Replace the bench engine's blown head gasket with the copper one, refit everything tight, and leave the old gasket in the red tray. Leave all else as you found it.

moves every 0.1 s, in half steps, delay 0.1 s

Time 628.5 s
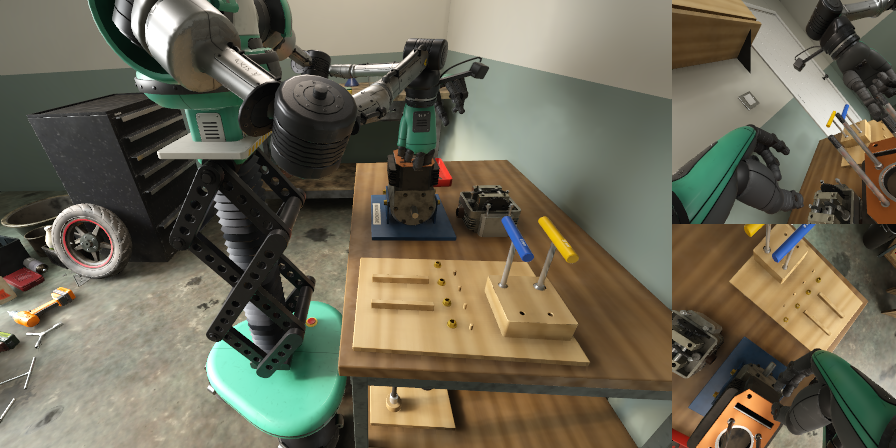C531 R546565429505570571493572431013t515532624i524561626m506561625r490540566l478539560e493526347 L576551466528580447467560573045t515492627i522409628m505456600r490460566l479461559e483526549

hold
Lm500499495
Lm500500498
Ri500501500
Rt500494502i500509502m499495496
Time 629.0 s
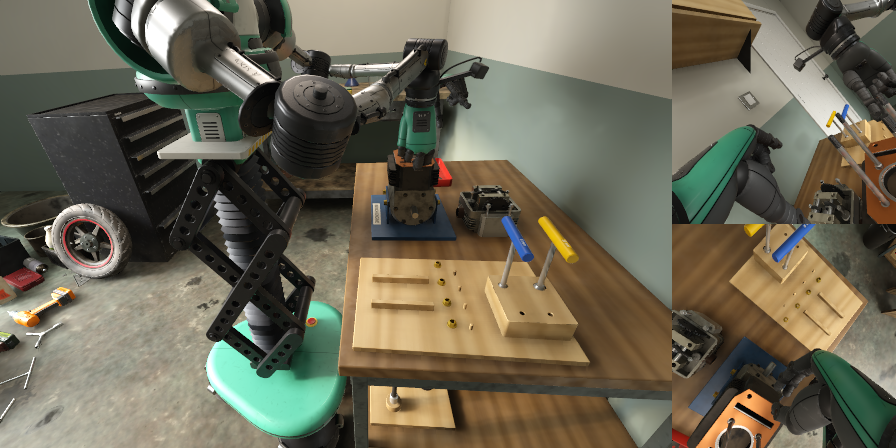C531 R546565429505570571493572431013t515532624i524561626m506561625r490540566l478539560e493526347 L576551466528580447467560573070t515512623i515399625m506456574r490460566l479461559e483526549

Rt500479503i498525503m499484482
Rt500465501i495536500m499483465
Rt500464497i495533496m500490460
Ri495520495m501498474
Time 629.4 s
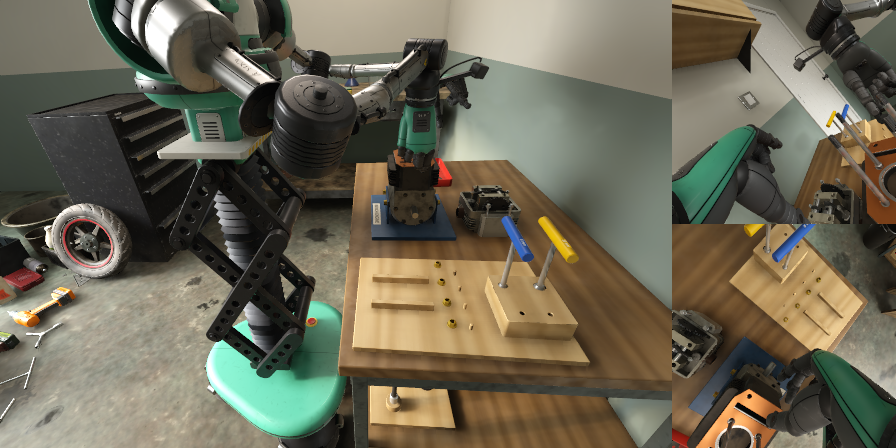C531 R546565429505570571493572431038t514512627i522586629m505545604r490540566l478539560e493526347 L576551466528580447467560573070t515513623i515399625m506457574r490460566l479461559e483526549

Rt501489497i496508497m501501486
Rm501501494
hold
Rt500499500m500500499
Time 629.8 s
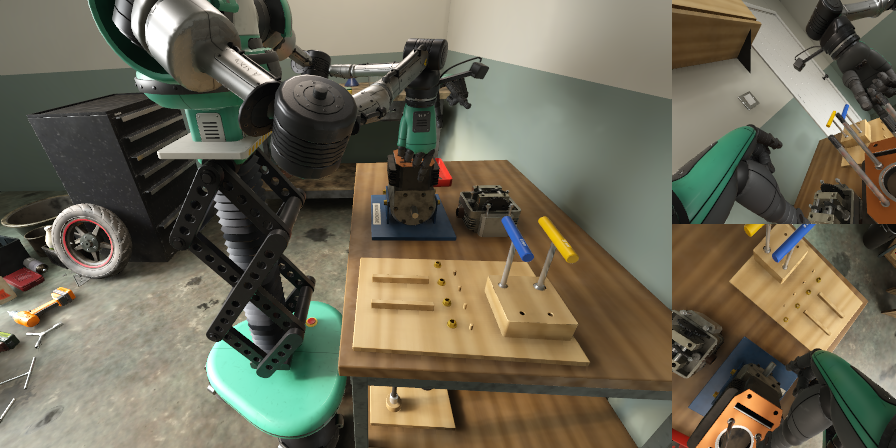C531 R546565429505570571493572431069t515489623i516603625m506543576r490540566l478539560e493526347 L576551466528580447467560573070t515513623i515399625m506457574r490460566l479461559e483526549

hold
hold
hold
R499480488t500504501i500497501 L508506501501488510500t500492501i499502500
R500458474498498498500t500503501i500498500 L518514502504474520500t500486501i499508500
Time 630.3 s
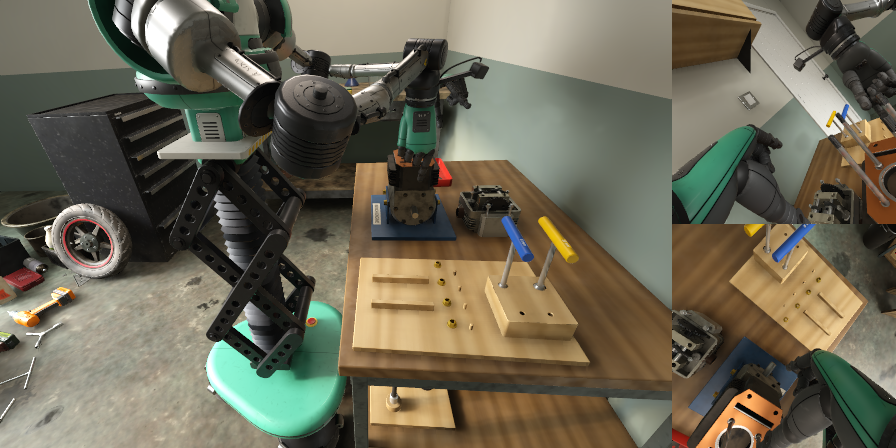C531 R546564429505570571493572431070t515488623i516603625m506544575r490540566l478539560e493526346 L576551466528580447466560573069t515512623i515399625m506457574r490460566l479461559e483526549

R506440457497492494500t500515504i500487503m500500498r500500499l501500499 L526522504506464526500t500485501i500509500
R516438450495482488500t500503501i499500500m500500499r499500500l501500500e499460470 L531522505508460527500t500487500i500507499
R530456455490470483500t500508502i500497501r500500499 L533522505507458530500t500487500i500508499
R541478466486460477500t500518502i500485501m500500498r500500497l500501498 L533522507507456530500t500487500i500510500
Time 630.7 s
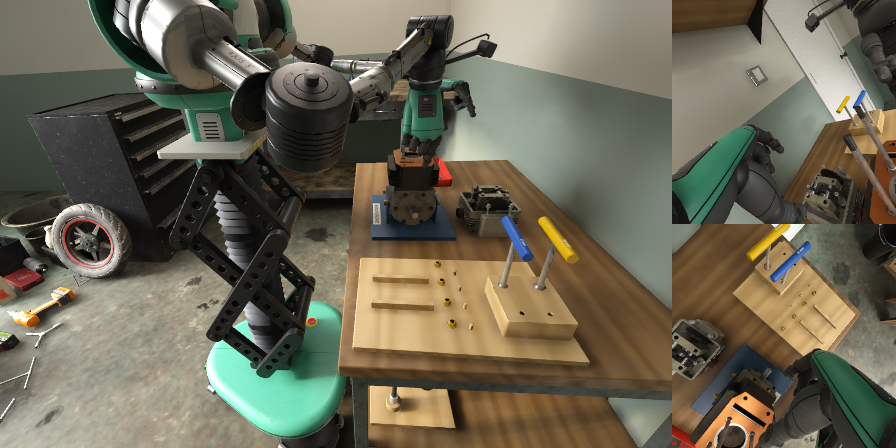C531 R547555422504571570500570429055t515498626i515593627m506544573r490540566l479539559e492521342 L580556467524586456443549566048t515496624i515410626m506457574r490460566l479461559e486521550

R546498476484454475500t501533501i502468501m500500497l500500497 L533526507507456532500t500488500i500511500
R548504480486454473500i501474499m500500497r500500497l501500497 L533524507507458532500t500490500i500512500
R546506480486454473500t499482498i499518498m500500503r500500502l500500502 L535524507507456530500t500491500i500512500
R546508480486454473500t499485497i498516497m500500502r500500502l500500502 L533526505509456529500t500492500i500512500
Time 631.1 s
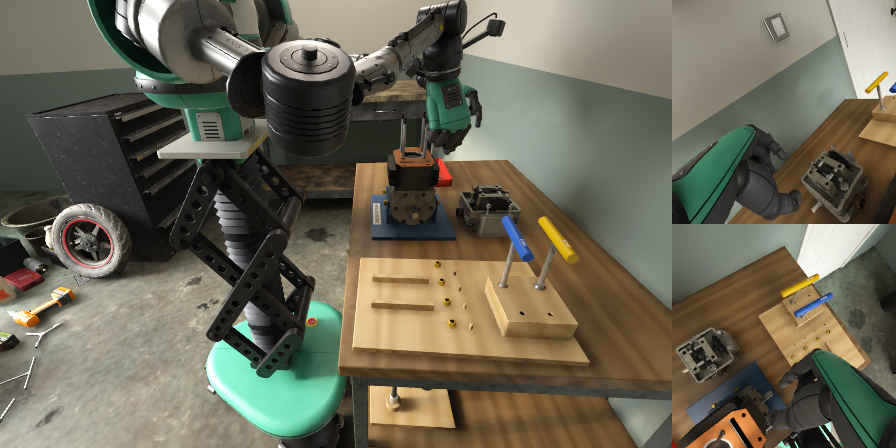C531 R556553416497577563533561428015t516525627i517567628m506544571r490540563l479539557e493517340 L587561469516593467418531547026t515481624i515423626m506457574r490460566l479461559e492518547

R547506482485454471500t499483497i499517497m500500502r500500502 L534528503509456529500t500498500i500506500e540508458
R547510484485456471500t500490497i500510498m500500501r500500501l500500501 L536534501507458530500t500497500i500504500
R549514488485456471500t500486499i500514500 L534552497506464526500i500504499
R554520493486454473500m500500501 L531566491506472520500t501489498i502512497m500500498r500500498l500500499
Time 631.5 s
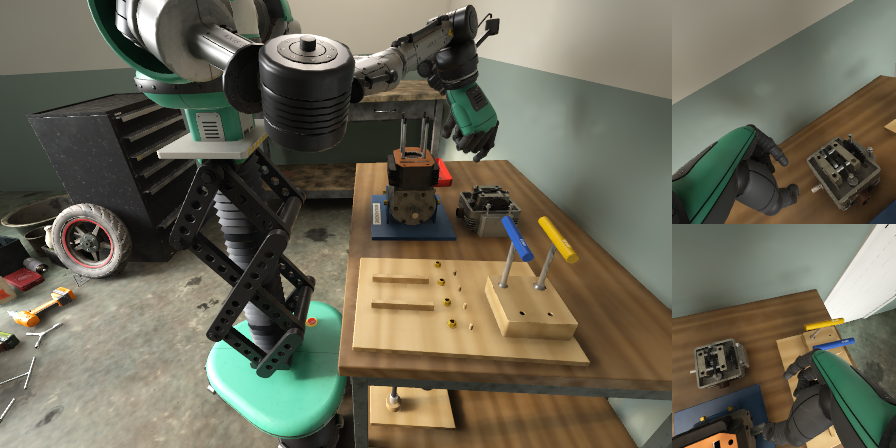C531 R566555411494585552568542440051t515502625i515592626m506543574r490540565l479539559e493515339 L594568470503597475402508519014t515474624i515434626m506457574r490460566l479461559e501521537

R561532505486454473500 L525572488503484512500t500499500i500502500m500500501r501500500l500501500
R566544516486456473500 L519572484t500501500i499497501m500500501r500500501
R573560528486456473500e524512538 L514574483r500500501l500500501
R577566535486456473500e529514550 L515572483
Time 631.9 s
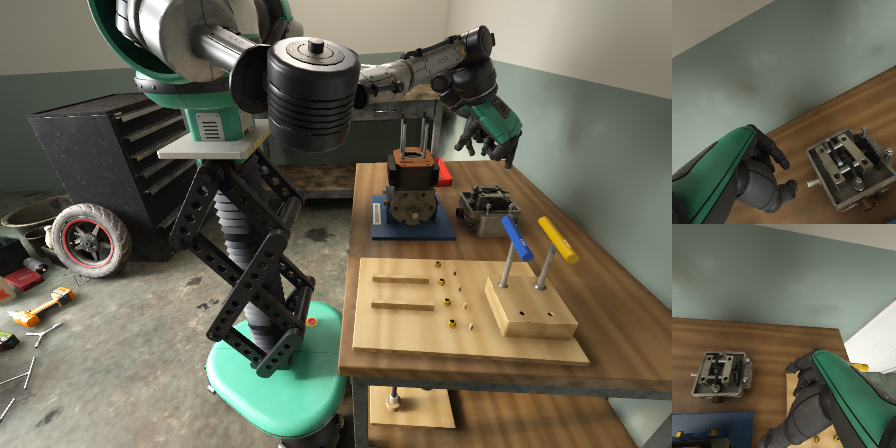C531 R577561411494590543588525459062t515494625i515599626m506543574r490540566l479539559e495516342 L598581467498597477400500509008t515471624i515437625m506457574r490460566l479461559e504525529

R578570537488460475500e529518560 L513562485
R572572538490464477500e526522566 L511548487i500499500
R558574537492472483500e522522568 L505526491
R541574534495482486500e518522567
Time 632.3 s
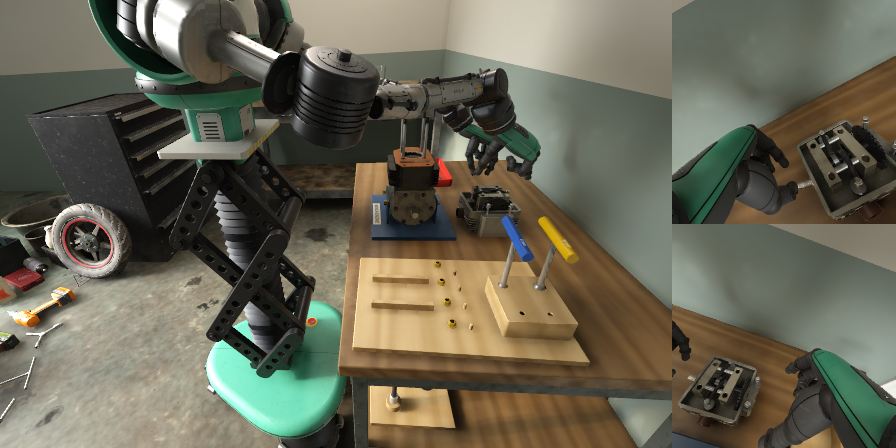C531 R594577419499594533599505487062t515494625i515599626m506543574r490540566l479539559e502520357 L601594464498597477400500509011t515472624i515435625m506457575r490460566l479461560e506529521

R525564532
R514552525
R507530515
L500500500
